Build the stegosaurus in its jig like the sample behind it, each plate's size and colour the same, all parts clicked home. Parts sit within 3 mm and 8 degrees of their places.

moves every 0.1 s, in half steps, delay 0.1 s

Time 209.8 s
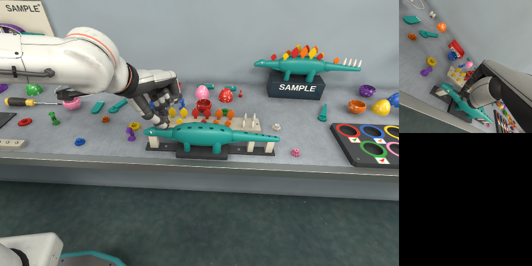C540 R476596378534594505515490598000t522558675i524576677m509565589r486561580l469560573e367521289

R500516500
R500516500
hold
hold
R500506500t503523491i504477490
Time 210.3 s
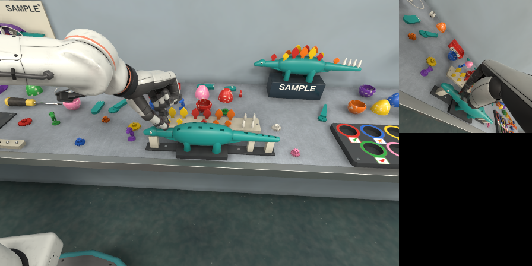C540 R476596378534594505515489598000t521558675i523577677m509565589r486561580l469560573e366521289

R500500500t500499500i500499500
R501498502i500501500
Rt500499500i500501500
R500498500t500499499i500502499
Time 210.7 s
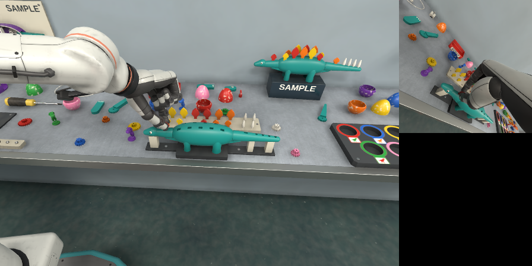C540 R476596378533594505515490598000t521555676i523579678m509565589r486561580l469560573e367521289

R500496500t500499499i500502499
R500490500t500498500i500503500
R500482503
R497470515t500499500i499500500
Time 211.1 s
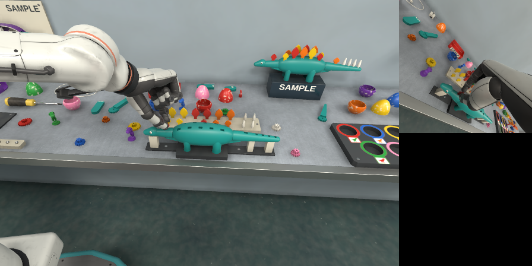C540 R476594378533594505515490598000t521553675i523581677m509565589r486561580l469560573e367521289

R496464534t500498500i499501500m500497505r500499502l501497504
R495482565497498500500t500498501m500499505r500497509l500498504
R492512593496494498500t500498501i499502501m500499510r500498506l501497508
R488546595i500501501m500500507r500499504
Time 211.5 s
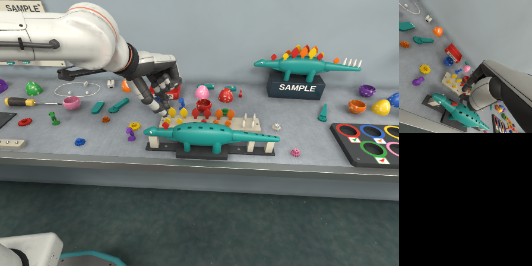C540 R475591391533594503513492599001t521551676i522583678m509563595r486558587l469557578e373520292

R489568580499498498500t501499500m500500504r500500503l500500504
R492572545m499500503l500500503
R495564519m499500503r500500503
R498538504m500500503r500500503l501500502
